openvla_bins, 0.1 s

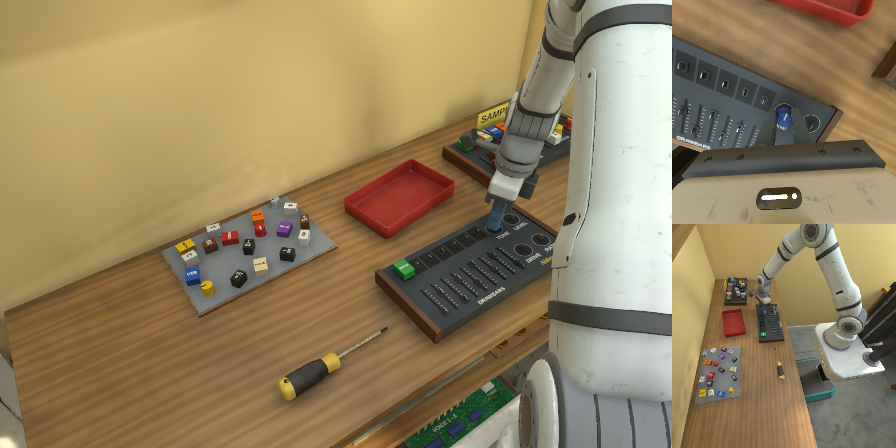R 298 -10 950, -4 71 70, 48 -60 64, 21. Base. Camera 1541, -6 -75 -66

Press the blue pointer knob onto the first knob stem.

128 129 128 128 128 128 1 128 128 128
